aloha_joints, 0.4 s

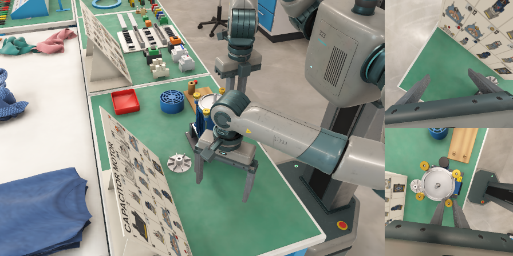R joints 140 -1 -131 105 143 -52 152, 495 47 1021, 0 0 -100, -100 -9 0, 24. L joints 97 47 -91 97 95 -93 -85, 631 292 949, 0 0 -100, 71 -71 1, 122. Torso joints 635. Base. Camera 878 769 1621, -24 -71 -66, -95 32 0
[1.690, 0.815, -1.586, 1.692, 1.655, -1.625, -1.480, 0.95, 2.451, -0.017, -2.281, 1.830, 2.499, -0.913, 2.646, 0.19, 0.635, 0.000, 0.000, 0.000]

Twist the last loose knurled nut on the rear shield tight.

[1.689, 0.813, -1.586, 1.690, 1.654, -1.624, -1.480, 0.95, 2.362, 0.050, -2.165, 1.827, 2.349, -1.008, 2.338, 0.30, 0.635, 0.000, 0.000, 0.000]
